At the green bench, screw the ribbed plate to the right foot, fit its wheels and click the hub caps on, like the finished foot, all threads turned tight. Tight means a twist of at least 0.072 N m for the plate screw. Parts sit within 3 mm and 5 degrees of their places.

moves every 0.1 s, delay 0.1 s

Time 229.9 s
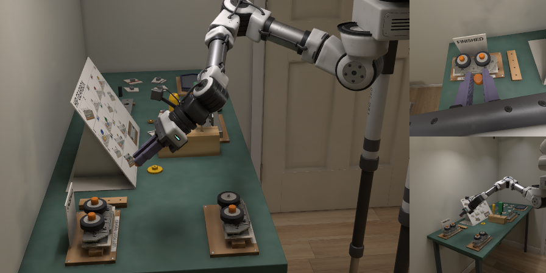C525 R459651548424563484480500598017e523589645

R527495454500508500500
R537501463500510501500
R547509479500512501500
R552515495500512500500e496504468
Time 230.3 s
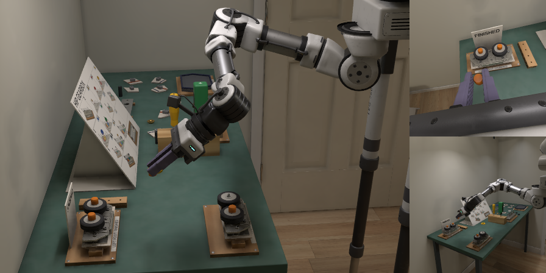C525 R471649531422562493491500600017e516592626

R553520510501512500500e498502477
R552521518501512499500e500497481
R549521525500512499500
R547522529500511499500e498506492
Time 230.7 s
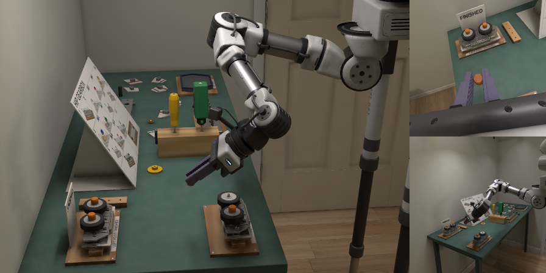C525 R492657535422563506508500600017e515593615

R545523532500510500500e499503491
R543523532501510500500e502492485
R536521529501509500500e503490483
R528519524501508499500e504489483
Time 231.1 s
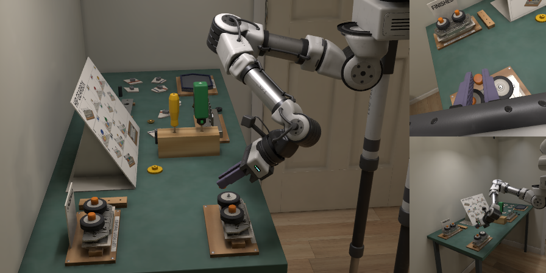C525 R510666547423562517521500598017e515593611

R518516517500506499500e502495488
R512513511500504499500e500502492
R506507506
hold
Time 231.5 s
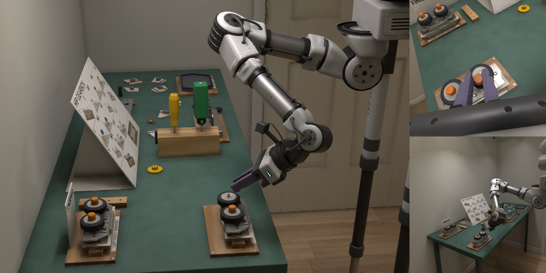C525 R517671553425563522529500596017e516591605

hold
hold
hold
R498501500
R496501501
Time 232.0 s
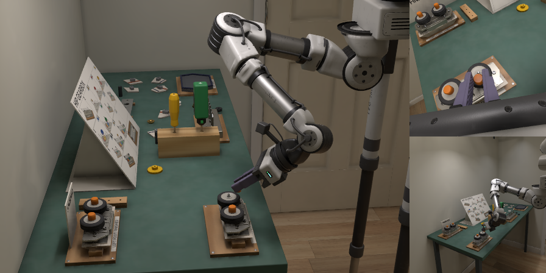C525 R517672553425563522529500596017e516592605

R495501501
R495501502
R495501501
R494501501
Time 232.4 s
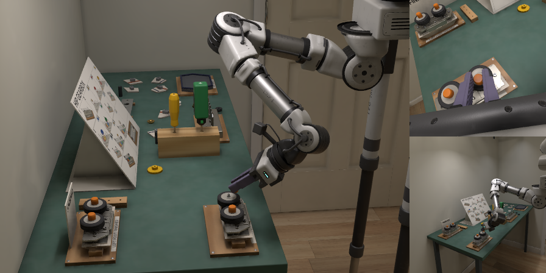C525 R515672554425563522529500596017e515592606

R494501501
R495501502
R495501502
R495502501
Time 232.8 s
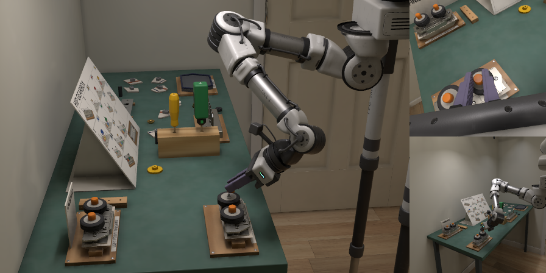C525 R513673554425563522529500596017e515591608

R497502501
R499503500
R500503500
R500504500
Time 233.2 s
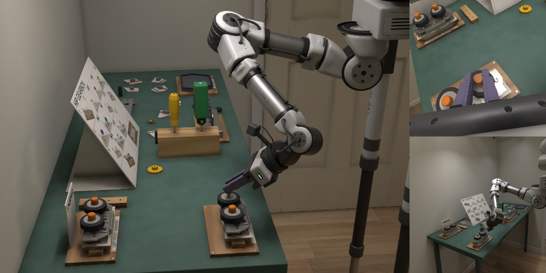C525 R512674555425563522529500596017e515592609

R500504500
R500504500
R500503500
R500503500
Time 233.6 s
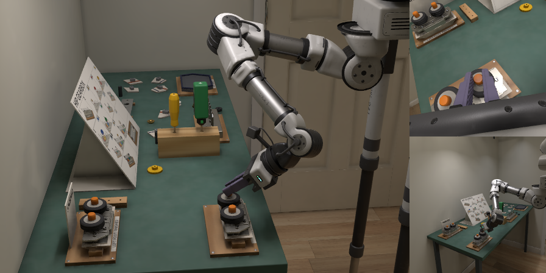C525 R512675555425563522529500596017e515593608

R500504500
R500504500
R500504500
R500505500
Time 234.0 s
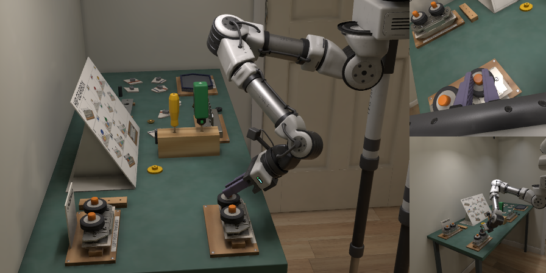C525 R512676555425562522529500596017e515594608

R500506500
R500501500500500499500
hold
hold
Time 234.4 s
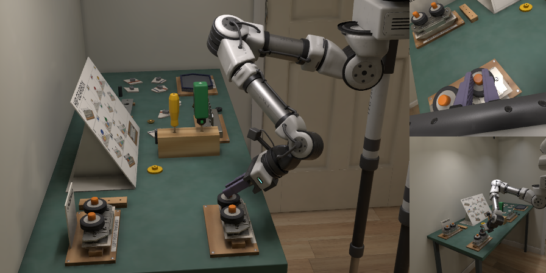C525 R512676555425562523529500596017e515594607

hold
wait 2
R500501500500500499510
R500501500500500499507
hold
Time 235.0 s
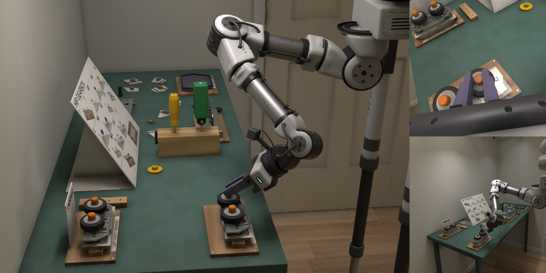C525 R512676555425563523529500596017e515594608

hold
R500497500
R500493500
R500489500
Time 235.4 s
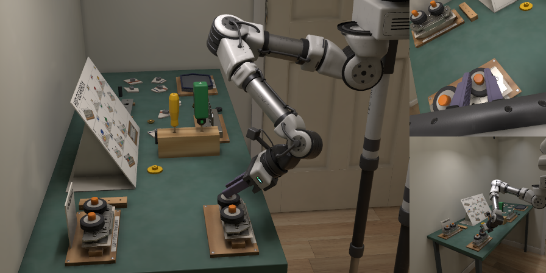C525 R512675555426563523529500596024e515594608

R499488500
R499491500500500500476
hold
R500501500
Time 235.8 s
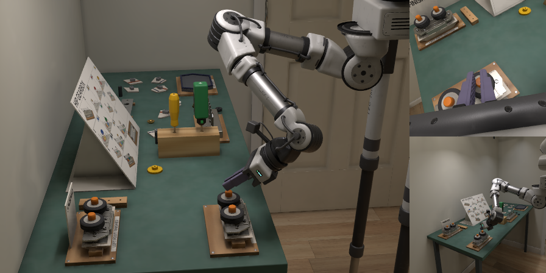C525 R512671555426563523529500596003e515591610

hold
hold
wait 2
R501502499
R501504499
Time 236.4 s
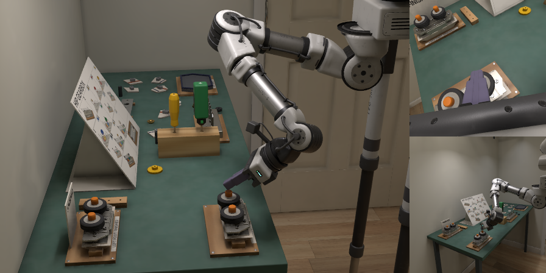C525 R512672555426563523529500596000e515591610

R500505500
R500505500
R500505500
R501505500
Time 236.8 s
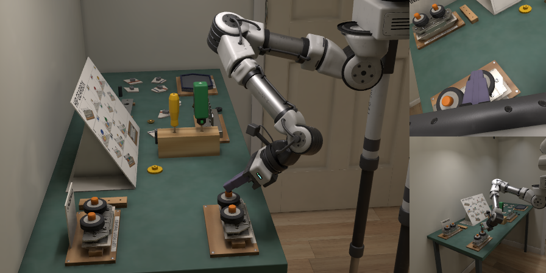C525 R512673555426563523529500596000e515593609

R500507501500500500500
R500509501
R500510500
R500512500
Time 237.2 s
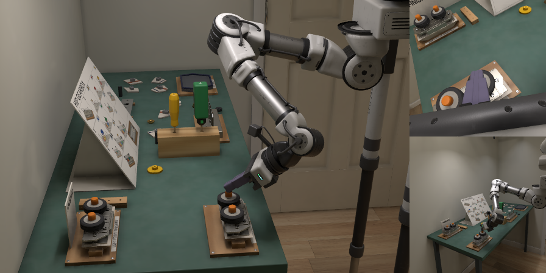C525 R512673555424561523529500596000e515593608

R499513501
R499515502
R499501500500500498500
R499501500
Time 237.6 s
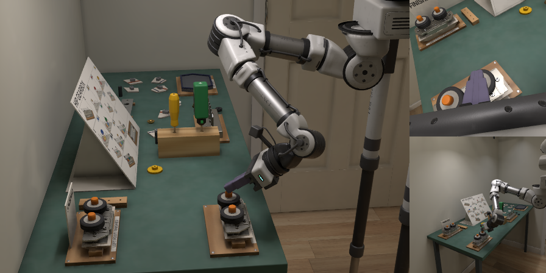C525 R512674554423560523529501596000e515594607

hold
hold
R500502501
hold
